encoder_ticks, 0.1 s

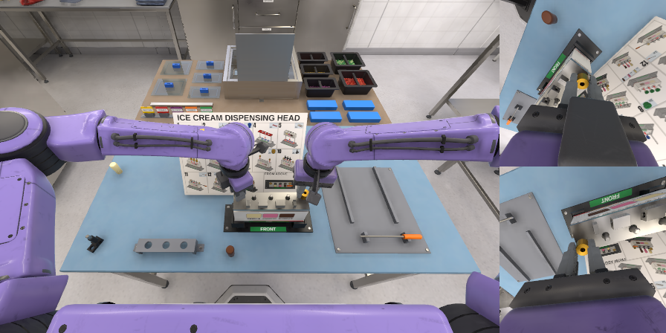R joints 124 44 49 124 -57 -75 95, 405 -158 163, 0 0 -100, 9 100 0, 22. L joints 101 28 74 112 -58 -91 -130, 405 35 164, 0 0 -100, 87 50 0, 22. Torso joints 814. Base. Head 0 55. Camera 121 1 694, 58 0 -82, 0 -100 0
3456,2543,2601,3456,1404,1192,3126,22,3196,2362,2892,3328,1390,1009,567,22,814,0,0,2048,2048,2673

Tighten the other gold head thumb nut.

3508,2506,2545,3453,1426,1248,3461,0,3140,2369,2945,3321,1378,952,221,0,813,0,0,2048,2049,2671
